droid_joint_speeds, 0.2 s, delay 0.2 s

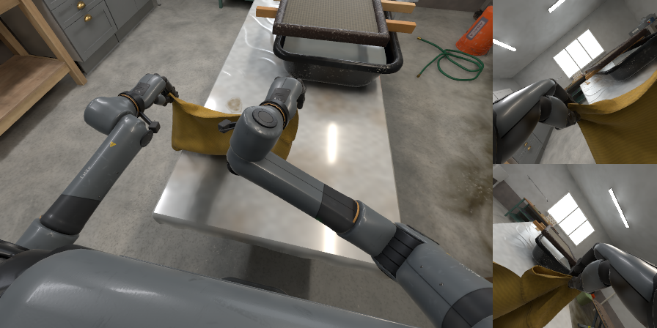R joints 35 14 -58 106 -36 -98 63, 559 4 1014, 53 -29 -80, 82 -7 57, 0, tips 16 42 124, 24 53 125, 6 51 126, -13 48 121. L joints -8 39 -2 117 22 -32 19, 596 347 943, 56 -8 -82, -82 8 -57, 0, tips 16 -46 122, 24 -56 126, 6 -45 124, -13 -47 121. Torso joints 660. Base. Head 12 57. Camera 119 15 1402, 53 11 -84, 21 -98 0

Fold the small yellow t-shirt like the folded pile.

[0.27, -0.07, 0.25, -0.21, 0.20, 0.05, -0.17, 1.00, 0.000, 0.000, 0.000, 0.000, 0.000, 0.000, 0.000, 0.000, 0.000, 0.000, 0.000, 0.000, 0.43, 0.17, -0.07, -0.15, 0.19, -0.26, 0.04, 1.00, 0.000, 0.000, 0.000, 0.000, 0.000, 0.000, 0.000, 0.000, 0.000, 0.000, 0.000, 0.000, 0.000, 0.000, 0.000, 0.00, 0.00, 0.00]
